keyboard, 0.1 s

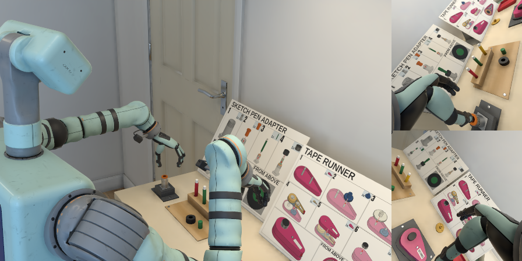R 130 626 1020, 0 100 0, 75 0 66, 81, tips 13 -10 103, 18 89 104, 3 90 105. L -86 726 1459, 0 100 2, -100 0 -7, 49, tips 13 -8 105, 18 -70 105, 3 -70 105. Camera 851, 0 38 92, 100 0 0

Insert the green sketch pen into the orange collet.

-
